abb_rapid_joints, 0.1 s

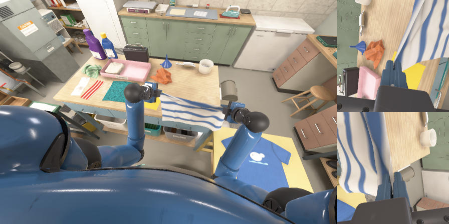R joints 8 4 144 17 -101 -92, 499 -207 289, 71 20 -67, 68 0 73, 7. L joints -3 10 144 10 -108 -85, 508 158 320, 71 -20 -68, -69 0 -72, 2. Torso joints 787. Base. Camera 96 15 798, 52 11 -85, 21 -98 0
T_ROB_R: MoveAbsJ [7.8,3.7,143.6,17.3,-101.4,-92.0], vmax, fine, tool0;
T_ROB_R: g_MoveTo 7.4;
T_ROB_L: MoveAbsJ [-2.8,10.3,144.1,10.2,-107.8,-85.0], vmax, fine, tool0;
T_ROB_L: g_MoveTo 1.7;
Set_torso [786.8];
Set_base [0.0,0.0,0.0];

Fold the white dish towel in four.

T_ROB_R: MoveAbsJ [7.7,2.5,142.5,17.1,-103.1,-91.8], vmax, fine, tool0;
T_ROB_R: g_MoveTo 6.2;
T_ROB_L: MoveAbsJ [-2.8,8.8,143.2,10.1,-109.1,-84.8], vmax, fine, tool0;
T_ROB_L: g_MoveTo 0.0;
Set_base [-0.2,0.0,0.0];
